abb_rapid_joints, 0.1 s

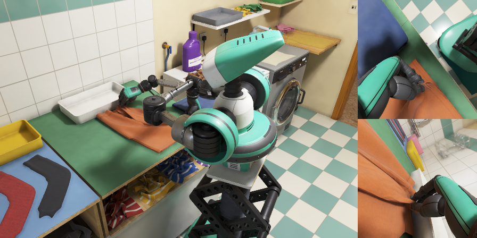R joints 64 26 -45 50 104 -45 -89, 730 -149 916, 54 23 -81, 27 87 42, 0, tips 16 42 125, 21 56 127, 5 50 126, -13 47 122, -28 49 110. L joints 93 -14 -92 83 85 -89 -9, 314 -167 929, 19 59 -79, 19 76 62, 0, tips 16 -38 125, 22 -52 126, 4 -49 126, -13 -47 122, -28 -49 110. Torso joints 256. Base. Camera -268 961 1791, 41 -72 -55, -87 -49 0
T_ROB_R: MoveAbsJ [64.3,26.3,-44.9,49.6,104.4,-45.1,-88.7], vmax, fine, tool0;
T_ROB_R: g_MoveTo 0.0;
T_ROB_R: Set_thumb [16.1,42.5,124.6];
T_ROB_R: Set_index [21.5,55.6,126.8];
T_ROB_R: Set_middle [4.7,50.3,126.4];
T_ROB_R: Set_ring [-12.5,46.6,121.6];
T_ROB_R: Set_little [-28.0,48.9,109.6];
T_ROB_L: MoveAbsJ [93.1,-13.5,-92.0,83.0,84.8,-89.2,-9.0], vmax, fine, tool0;
T_ROB_L: g_MoveTo 0.0;
T_ROB_L: Set_thumb [16.2,-38.3,124.9];
T_ROB_L: Set_index [22.0,-51.7,126.1];
T_ROB_L: Set_middle [4.1,-49.4,126.5];
T_ROB_L: Set_ring [-12.8,-47.2,121.5];
T_ROB_L: Set_little [-27.8,-48.9,109.6];
Set_torso [256.2];
Set_base [0.0,0.0,0.0];

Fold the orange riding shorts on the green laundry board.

T_ROB_R: MoveAbsJ [63.3,26.6,-43.8,48.7,105.5,-45.7,-90.9], vmax, fine, tool0;
T_ROB_R: Set_thumb [17.3,64.7,115.5];
T_ROB_R: Set_index [20.0,38.8,120.7];
T_ROB_R: Set_middle [5.0,42.6,122.6];
T_ROB_R: Set_ring [-12.5,46.5,121.6];
T_ROB_R: Set_little [-27.9,48.9,109.6];
T_ROB_L: MoveAbsJ [91.5,-17.1,-93.2,79.0,83.1,-89.1,-9.2], vmax, fine, tool0;
T_ROB_L: Set_thumb [21.6,-83.7,96.3];
T_ROB_L: Set_index [17.6,-23.3,111.0];
T_ROB_L: Set_middle [5.3,-33.9,117.2];
T_ROB_L: Set_ring [-12.8,-47.9,122.0];
T_ROB_L: Set_little [-27.7,-49.6,109.6];
Set_base [-0.1,-0.2,0.0];
